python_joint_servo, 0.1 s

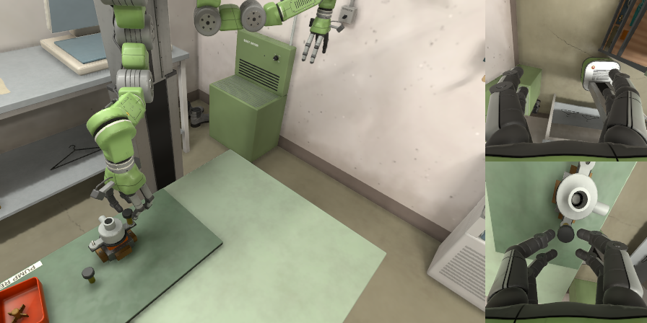R joints 51 -28 63 72 128 138 -110, 301 -471 120, -1 0 -100, -99 -12 1, 32, tips 19 -24 147, 18 24 147, -18 23 146, -18 -23 146. L joints 39 -8 91 34 107 163 158, 418 474 287, 0 0 -100, 0 -100 0, 126, tips 18 74 147, 18 -74 147, -18 -74 147, -18 74 147. Torso joints 812. Base. Camera 775 -781 745, -35 67 -65, 85 52 8
right.servo_j([0.893, -0.482, 1.108, 1.249, 2.229, 2.400, -1.919])
right.gripper.move(0.032)
right.move_thumb(0.019, -0.024, 0.147)
right.move_index(0.018, 0.024, 0.147)
right.move_middle(-0.018, 0.023, 0.146)
right.move_ring(-0.018, -0.023, 0.146)
left.servo_j([0.688, -0.133, 1.595, 0.591, 1.868, 2.838, 2.750])
left.gripper.move(0.126)
left.move_thumb(0.018, 0.074, 0.147)
left.move_index(0.018, -0.074, 0.147)
left.move_middle(-0.018, -0.074, 0.147)
left.move_ring(-0.018, 0.074, 0.147)
torso.move(0.812)
base.move(0.000, 0.000, 0.000)

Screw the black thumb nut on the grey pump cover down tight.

right.servo_j([0.919, -0.536, 1.202, 1.178, 2.268, 2.346, -2.422])
right.move_middle(-0.018, 0.023, 0.147)
right.move_ring(-0.018, -0.024, 0.147)
